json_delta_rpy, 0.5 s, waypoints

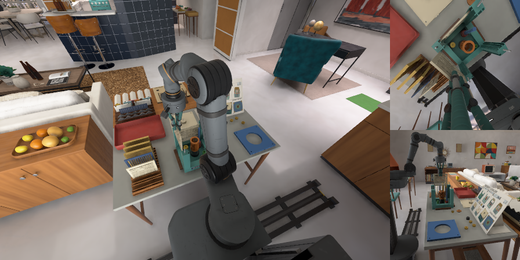R 520 36 314, 0 1 -100, -1 -100 -1, 11. Base. Camera 14 139 853, 62 -25 -74, -37 -93 0

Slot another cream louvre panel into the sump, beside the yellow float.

{"arm": {"position": {"x": -0.1, "y": -0.9, "z": -85.0}, "rotation": {"roll": -0.3, "pitch": -0.1, "yaw": 0.1}, "grip": 0.00}, "base": {"forward": 0.0, "left": 0.1, "turn_left": 0.0}}
